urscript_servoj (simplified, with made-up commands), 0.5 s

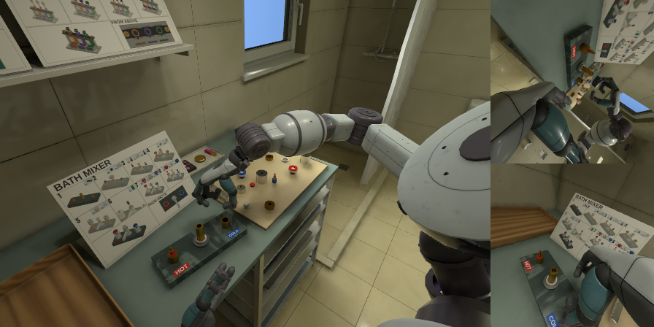R joints 126 42 -83 114 76 -64 51, 706 15 935, -15 18 -97, 88 47 -5, 27, tips 24 25 133, 25 91 135, 9 54 92. L joints 26 28 21 137 108 -71 114, 503 179 973, 7 -85 52, -45 44 78, 119, tips 21 14 152, 30 -130 154, 6 -130 154. Torso joints 288. Base. Camera 236 388 1504, 56 -61 -56, -75 -67 -1
right: servoj([2.2002, 0.7306, -1.4507, 1.9844, 1.3332, -1.1142, 0.8969])
right: rq_move(198)
right: set_thumb([0.024, 0.025, 0.133])
right: set_index([0.025, 0.091, 0.135])
right: set_middle([0.009, 0.054, 0.092])
left: servoj([0.4575, 0.4856, 0.3665, 2.3874, 1.8920, -1.2341, 1.9905])
left: rq_move(0)
left: set_thumb([0.021, 0.014, 0.152])
left: set_index([0.030, -0.130, 0.154])
left: set_middle([0.006, -0.130, 0.154])
set_torso([0.288])
set_base([0.000, 0.000, 0.0000])

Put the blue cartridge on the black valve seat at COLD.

right: servoj([2.2051, 0.9448, -1.4882, 2.1281, 1.1506, -1.2305, 1.1423])
right: set_index([0.025, 0.090, 0.135])
right: set_middle([0.009, 0.054, 0.093])
